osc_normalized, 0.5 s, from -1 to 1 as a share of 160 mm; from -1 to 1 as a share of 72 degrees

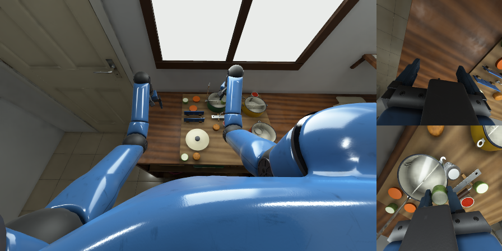R 580 -398 124, 6 -3 -100, -78 -63 -3, 39. L 634 74 126, 0 0 -100, 0 -100 0, 94. Base. Camera 95 -17 774, 48 -13 -87, -25 -97 0

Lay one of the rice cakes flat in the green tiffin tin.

[0.261, 0.010, 0.038, 0.004, -0.004, -0.003, 0.17, 0.000, 0.000, 0.000, 0.000, 0.000, 0.000, -1.00, 0.000, 0.000, 0.000]
